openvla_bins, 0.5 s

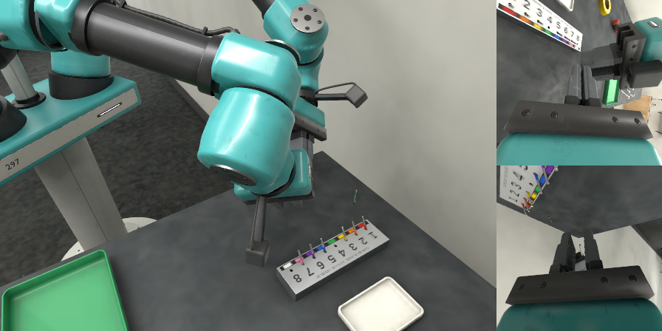R 59 44 515, 33 36 87, -94 12 31, 17. L 79 0 538, -2 95 -30, -70 -23 -68, 2. Camera 467, -6 -77 -64

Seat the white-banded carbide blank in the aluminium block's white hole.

97 178 75 81 104 87 46 116 164 102 177 159 101 0
